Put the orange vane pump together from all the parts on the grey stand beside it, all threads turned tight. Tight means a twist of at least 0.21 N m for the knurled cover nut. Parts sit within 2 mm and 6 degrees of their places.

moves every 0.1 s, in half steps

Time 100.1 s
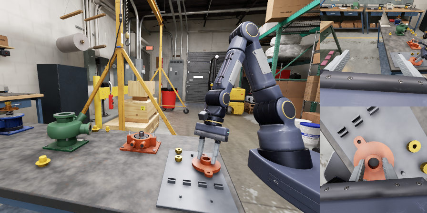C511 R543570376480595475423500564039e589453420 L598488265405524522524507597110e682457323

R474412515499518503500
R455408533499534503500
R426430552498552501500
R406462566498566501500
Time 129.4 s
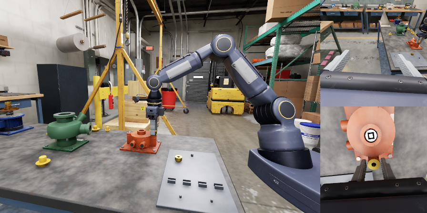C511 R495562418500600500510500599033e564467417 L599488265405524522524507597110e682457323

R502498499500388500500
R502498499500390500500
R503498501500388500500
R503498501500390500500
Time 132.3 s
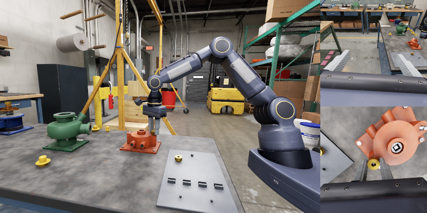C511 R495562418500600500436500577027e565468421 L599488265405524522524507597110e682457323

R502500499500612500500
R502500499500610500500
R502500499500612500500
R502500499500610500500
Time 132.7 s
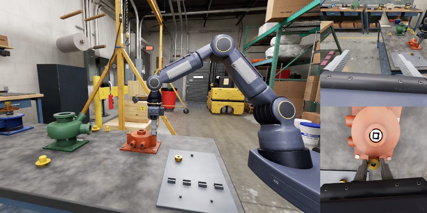C511 R495562419500600500515500599027e564467416 L599488265405524522524507597110e682457323

R502500499500610500500
R502500499500612500500
R502500499500612500500
R502500499500610500500
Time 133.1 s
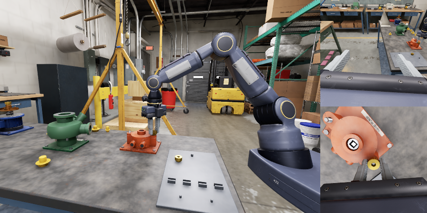C511 R495562419500600500583500556027e563466411 L599488265405524522524507597110e682457323

R502500499500612500500
R502500499500610500500
R502500499500612500500
R502500499500610500500
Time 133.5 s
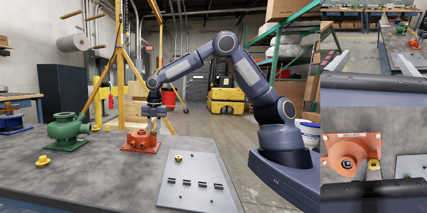C511 R495562419500600500597500475027e562466404 L599488265405524522524507597110e682457323

R502500499500608500500
R502500499500608500500
R502500499500604500510
R501498497500566500507
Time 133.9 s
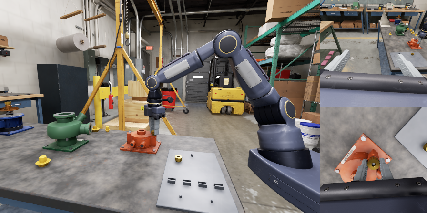C511 R495562419500600500550500413027e561467397 L599488265405524522524507597110e682457323

R502498499500524500500
hold
hold
hold
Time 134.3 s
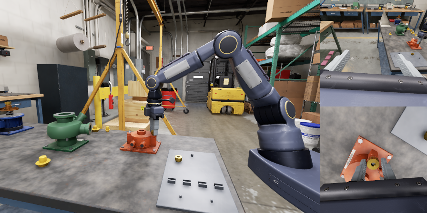C511 R495562418500600500540500409034e561467396 L599488265405524522524507597110e682457323

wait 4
R501500502
hold
hold
hold
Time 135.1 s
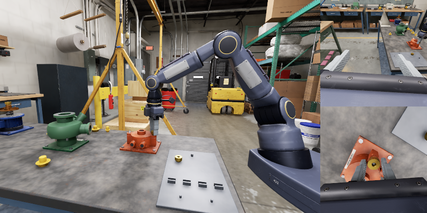C511 R495563419500600500541500409034e560468397 L599488265405524522524507597110e682457323

R502498499500452500500
R502498499500404500500
R503498501500386500500
R503498501500384500500
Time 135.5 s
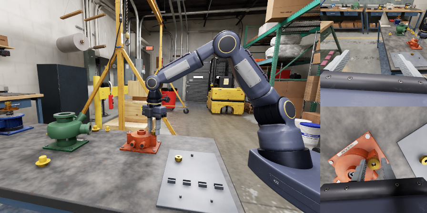C511 R495563418500600500583500444034e561467401 L599488265405524522524507597110e682457323

R503498501500382500500
R503498501500382500500
R503498501500384500500
R502500499500382500500
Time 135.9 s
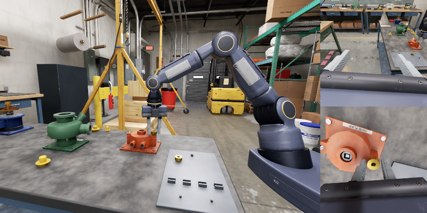C511 R495563419500600500596500528034e563466408 L599488265405524522524507597110e682457323

R500498500498382501500
R501498502500384500500
R503498501500384500500
R502498499500382500500
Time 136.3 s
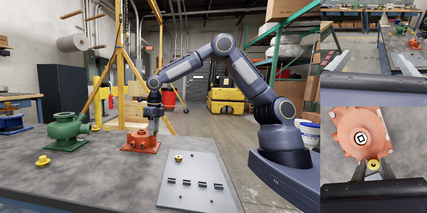C511 R495563419500600500540500591034e564467415 L599488265405524522524507597110e682457323

R502498499500382500500
R502500499500386500500
R503500501500382500500
R503498501500384500500
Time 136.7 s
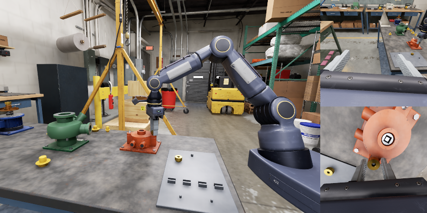C511 R495563418500600500456500590034e564468420 L599488265405524522524507597110e682457323

R503498501500384500500
R502498499500382500500
R502498499500384500500
R502498499500386500500
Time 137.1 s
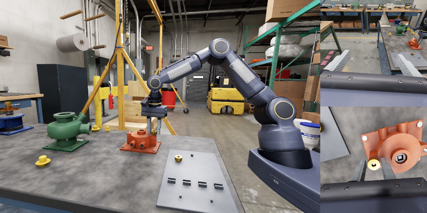C511 R495563418500600500403500524034e565469425 L599488265405524522524507597110e682457323

R502498499500382500500
R503498501500388500466
R501500502500430500500
R502500499500476500500
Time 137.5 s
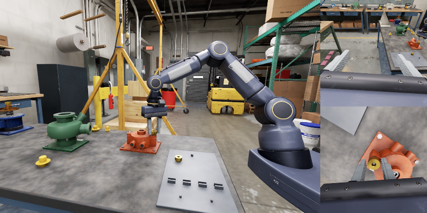C511 R495563419500600500412500453034e565471429 L599488265405524522524507597110e682457323

hold
R502498499
hold
R503498501500508500500
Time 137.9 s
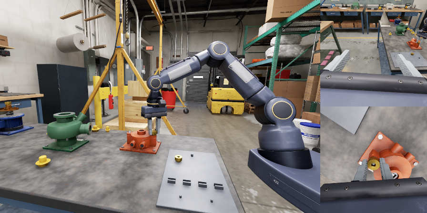C511 R495563418500600500412500452027e565471429 L599488265405524522524507597110e682457323

R503498501500548500500
R503498501500592500500
R502498499500614500500
R503498501500616500500
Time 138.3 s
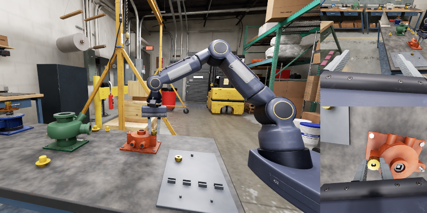C511 R495563418500600500400500506027e565470426 L599488265405524522524507597110e682457323

R503498501500618500500
R503498501500618500500
R503498501500616500500
R503498501500616500500
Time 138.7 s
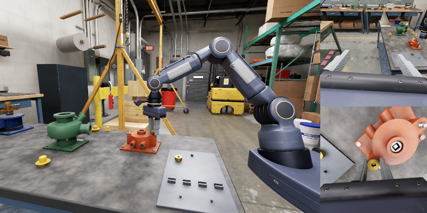C511 R495563418500600500440500580027e564468421 L599488265405524522524507597110e682457323

R503498501502618499500
R503498501502616499500
R503498501500618500500
R503498501500618500500
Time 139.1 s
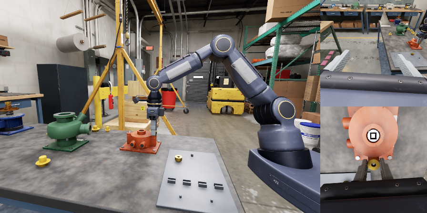C511 R495563419500600500524500597027e564467416 L598488265405524522524507597110e682457323

R503498501502616499500
R503498501502618499500
R502498499500616500500
R502498499500618500500
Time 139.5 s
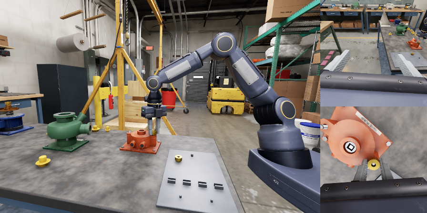C511 R495563419500600500590500544027e563466410 L598488265405524522524507597110e682457323

R503498501500616500500
R502498499500616500500
R502498499502616499500
R502498499502616499500
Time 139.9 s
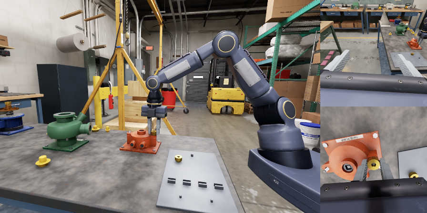C511 R495563419500600500592500461027e562466403 L599488265405524522524507597110e682457323

R502498499500618500500
R503498501500612500500
R503500501500570500500
R502500499500526500500
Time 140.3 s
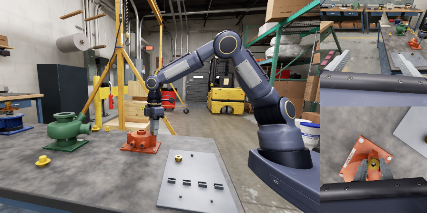C511 R495563418500600500543500410027e561467397 L599488265405524522524507597110e682457323

hold
R503500501500502500500
R503500501500502500513
hold
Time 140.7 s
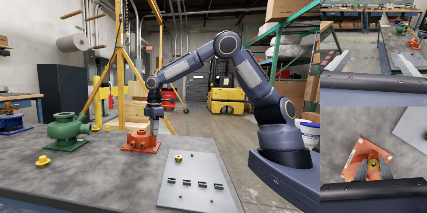C511 R495563419500600500541500409027e560468396 L599488265405524522524507597110e682457323

hold
hold
hold
hold
R503466498500494500500
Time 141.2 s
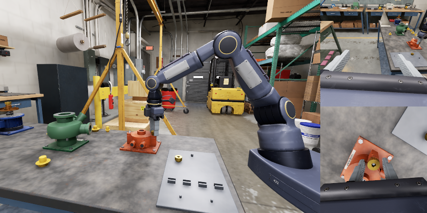C511 R495563419500600500541500409040e560468396 L598488265405524522524507597110e682457323

R506438494500482500500
R513450486500456500503
R520478475500432500500
R523498473500420500500
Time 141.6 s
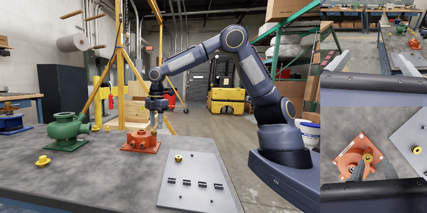C511 R498554415500600500572500430043e566463398 L599488265405524522524507597110e682457323

R523504473500418500500
R524508470500414500500
R524508470500414500500
R524508470499414498500
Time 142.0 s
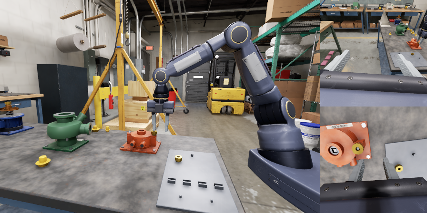C511 R503556408500600501599500487043e571460402 L599488265405524522524507597110e682457323

R523506473499416498500
R523506473500418500500
R523506473498416501500
R523508473500416500500
